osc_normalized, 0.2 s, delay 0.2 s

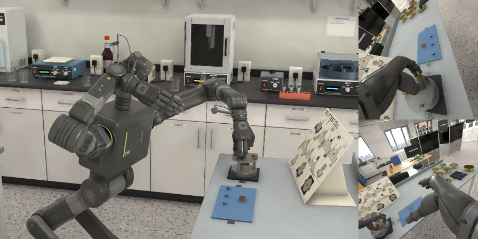R 369 -139 372, 52 63 -58, 82 -56 13, 96, tips 15 -12 123, 21 106 124, 4 106 125, -13 107 122, -28 104 102. L 500 184 100, 0 0 -100, -64 77 0, 24, tips 25 -27 123, 23 -68 125, 6 -65 124, -10 -43 56, -22 -42 51. Base. Camera 1180 -1576 819, -46 84 -29, 88 48 1

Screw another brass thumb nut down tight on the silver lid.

[0.000, 0.000, 0.000, 0.000, 0.000, 0.000, -1.00, 0.000, 0.000, 0.000, 0.000, 0.000, 0.000, 0.000, 0.000, 0.000, 0.000, 0.000, 0.000, 0.000, 0.000, 0.000, 0.006, -0.017, 0.069, 0.001, 0.003, 0.014, 0.43, -0.065, 0.009, 0.005, 0.000, 0.000, 0.000, 0.000, -0.028, 0.014, 0.002, 0.009, 0.039, 0.004, 0.013, 0.038, 0.000, 0.000, 0.000]
